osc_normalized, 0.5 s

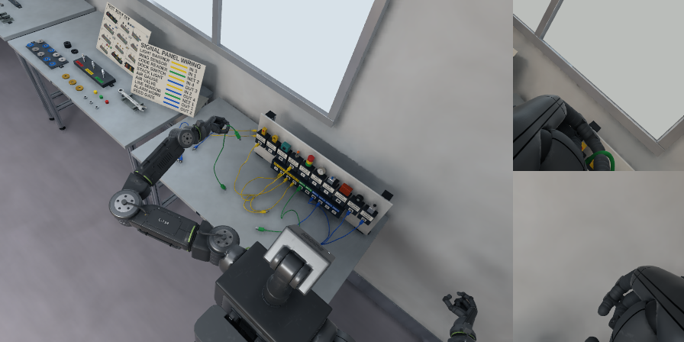R 506 -401 388, 56 79 -26, 82 -58 0, 14, tips 14 21 90, 15 58 92, 5 36 63, -8 34 55, -18 33 50. L 418 526 480, 70 -67 -25, -68 -73 8, 0, tips 15 -31 90, 16 -43 92, 5 -38 52, -8 -36 47, -18 -35 43. Base. Camera -248 -58 1390, 51 33 -79, 67 -73 13

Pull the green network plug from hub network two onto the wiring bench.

[0.000, 0.000, 0.000, 0.000, 0.000, 0.000, 0.66, 0.000, 0.000, 0.000, 0.000, 0.000, 0.000, 0.000, 0.000, 0.000, 0.000, 0.000, 0.000, 0.000, 0.000, 0.000, -0.045, -0.200, -0.211, 0.014, 0.178, -0.132, 0.99, 0.000, 0.000, 0.000, 0.000, 0.000, 0.000, 0.000, 0.000, 0.000, 0.000, 0.000, 0.000, 0.000, 0.000, 0.000, 0.000, 0.000, 0.000]
